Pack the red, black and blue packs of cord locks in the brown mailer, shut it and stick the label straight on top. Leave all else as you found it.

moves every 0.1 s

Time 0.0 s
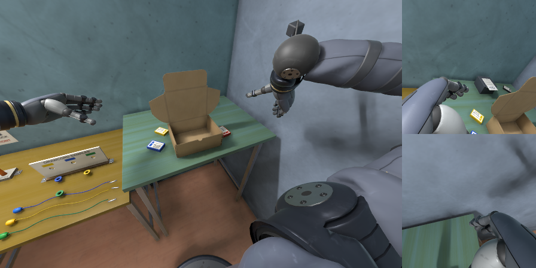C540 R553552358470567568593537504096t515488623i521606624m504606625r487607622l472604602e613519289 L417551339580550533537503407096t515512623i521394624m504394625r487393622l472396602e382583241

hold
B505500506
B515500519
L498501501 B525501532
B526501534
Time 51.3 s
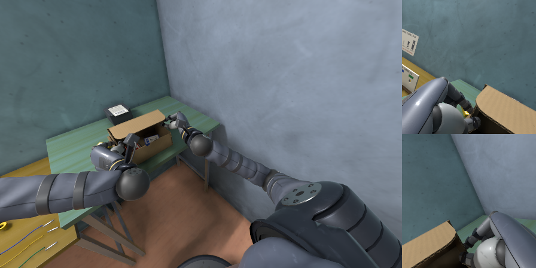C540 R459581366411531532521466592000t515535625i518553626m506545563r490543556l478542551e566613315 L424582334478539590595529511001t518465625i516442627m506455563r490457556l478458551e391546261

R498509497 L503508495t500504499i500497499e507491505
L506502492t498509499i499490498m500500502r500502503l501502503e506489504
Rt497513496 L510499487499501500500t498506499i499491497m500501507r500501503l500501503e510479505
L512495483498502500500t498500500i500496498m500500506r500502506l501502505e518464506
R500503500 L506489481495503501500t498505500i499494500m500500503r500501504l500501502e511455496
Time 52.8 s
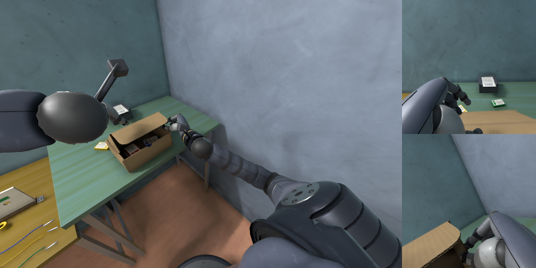C540 R459582366410530531520466592000t514536625i516552626m506545563r490543556l478542551e567615313 L438553335507579561587526457028t515483624i515424625m506456574r490460566l478461560e395505243

L527499541487513500500
L523505540487513500500l501500500
L521509539487513501500
L517511536488513501500
L514512531489512501500
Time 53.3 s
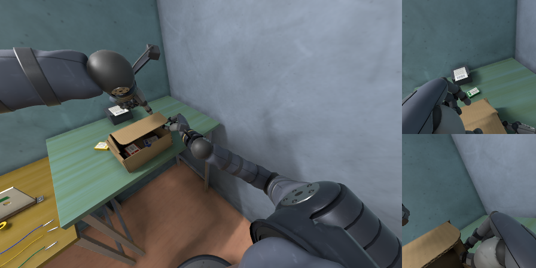C540 R459582366410530531520466592000t514536625i516552626m506545563r490543556l478542551e567615313 L450556354518591537573513433028t515483624i515424625m506456574r490460566l479461560e405510257

Rt499513496i502490497 L509511523492509501500
L505508515495506501500
L502504507
L500501502499500500500
hold
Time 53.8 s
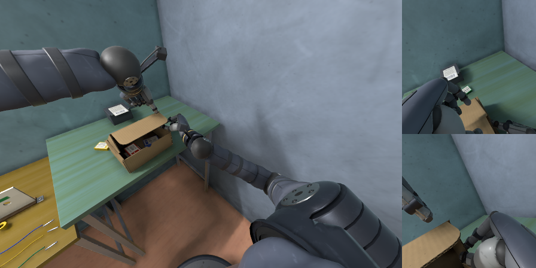C540 R459582366410530531520466592000t515536625i517553626m506545563r490543556l478542551e567615313 L452559360520594529568508427028t515483624i515424625m506456574r490460566l479461560e410514263

hold
L500503499
L500505499500498500500
L500507498500497500500
L501510497500496500500
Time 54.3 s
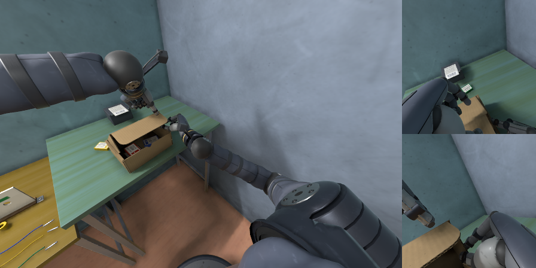C540 R459582366410530531520466592000t515536625i517553626m506545563r490543556l478542551e567615313 L452561359519594530570508429028t515483624i515424625m506456574r490460566l479461560e410514263

L501511497500496500500
Rt499510497i501493498 L501511497499496500500
Rt499503499i500498499 L500508497499496500500
Rt500499500i500501500 L500505498
R503501498t500498500i500502500 L500503499500499500500
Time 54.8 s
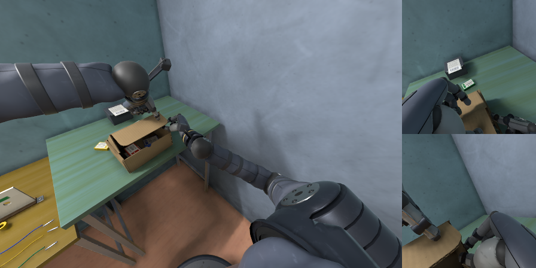C540 R459583366410530531520466592000t515534626i517553626m506545563r490543556l478542551e567615313 L453565358517594530574508433028t516483624i515424625m506456574r490460566l479461560e411515264

R507500495t500497500i500504501 Lt499500500
R513499491t499497499i499506500 Lt499500500
R517497490500499499500t499499499i499508500m500499503r500499502l500499501
R517497499499497497500t500493499i498515499m500499506r500500504l501498503
R514497511497494494500i498515499m500498507r500499504l501498506
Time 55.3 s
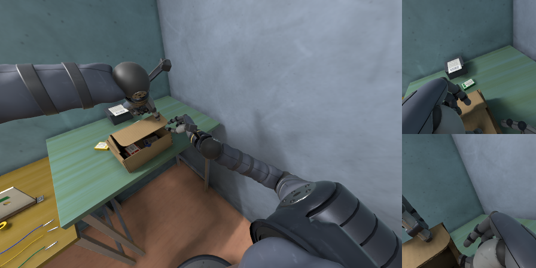C540 R466582363410534527516466593009t515529625i516562626m506544567r490542559l479540553e575611312 L453565358517594530574508434028t515483624i515424625m506456574r490460566l479461560e411515265

R508496524496492491500t500495500i499508499m500500504r500498506l500500504e525457526
R502494533495490489500t500499500m500500502r500498505l500499502
R495494537493489489500m500500502r500499504l500500502
R489494536492489489500m500500502
R481495534492490489500m500500502r500500502
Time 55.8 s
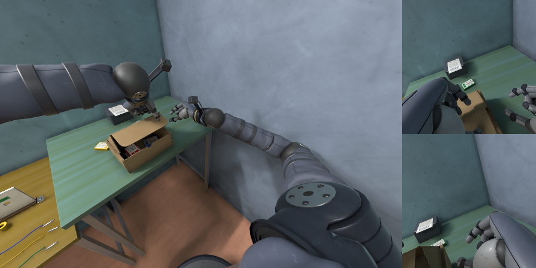C540 R465580380415553506492477597014t515526624i515568625m506543571r490540565l478540558e581589327 L453566358517594530574508434028t515483624i515424625m506456574r490460566l479461560e411515265

R474495531492490489500m500500502l500500502 Lt500499500
R466497526491490489500m500500502
R460499522491490489500m500500502
R455503518491490489500m500501502
R452508515491490489500
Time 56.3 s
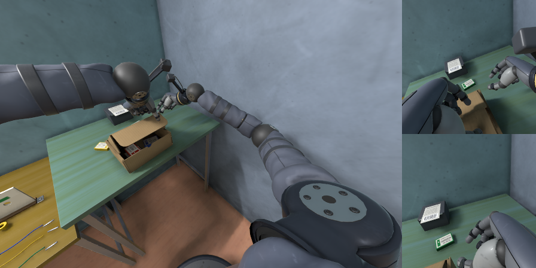C540 R446581392429567480471497596014t515526624i515568625m507543574r490540566l478539559e557579340 L453566358517594530574508434028t515483624i515424625m506456574r490460566l479461560e411515265

R453515511491490489500
R457521507491490490500
R466526503492491490500
R475528501494492491500 L500501500t500499500
R488522499496494494500 L500504500502500501500
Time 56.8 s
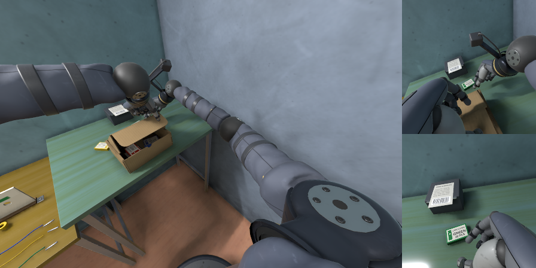C540 R428593394447574458456518588015t515526624i515568625m507544574r490540566l478539559e527572342 L453566358517594530574508434028t515483624i515424625m506456574r490460566l479461560e411515265

R497514497498497497500 L501508499503500503500
R502507497500499498500 L502511499504500505500e504497500
R503503497 L502514500506500507500
R502500499500500500500 L500513501507500508500
L498512502507500508500
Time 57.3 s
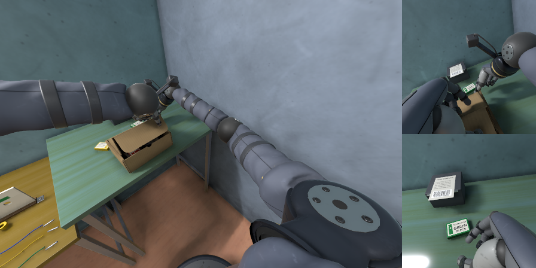C540 R429596393449574457454520587013t516528624i515568625m507544574r490540566l478539559e525573342 L453571358507592540573523435029t515484624i515424625m506456574r490460566l479461560e413514265

L496510504508500509500e501508505
Rt499497500 L495508505507500509500e498513506
L495506505505500506500t500496500e498511505
L495504504504500504500
Rt498496500 Lt500494500
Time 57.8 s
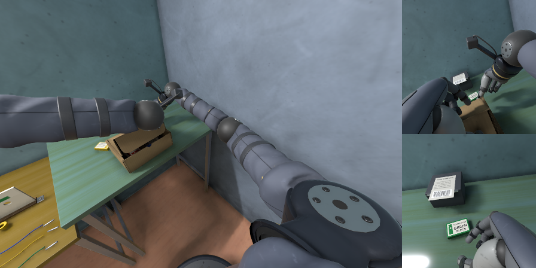C540 R429596393449574457455520587012t516528624i515568625m507544574r490540566l478539559e525573342 L451574360498587549569537437031t516486625i515424625m506456574r490460566l479461560e413518267

hold
Rt498495501 L498502502t499493500
hold
Rt498494501 Lt499493499
Lt499493499
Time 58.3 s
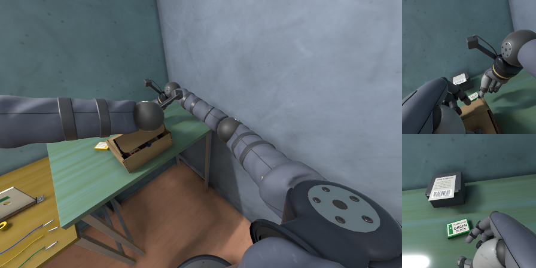C540 R428596393449574456454520587013t516527624i515568625m507544574r490540566l478539559e524573342 L451574360497587549569537438029t515484625i515424625m506456574r490460566l479461560e413518267

Rt498495500 Lt499492499
L498503501
L499506501
Rt497494500 L500510500500499500500
L501514499499499500500e497513505
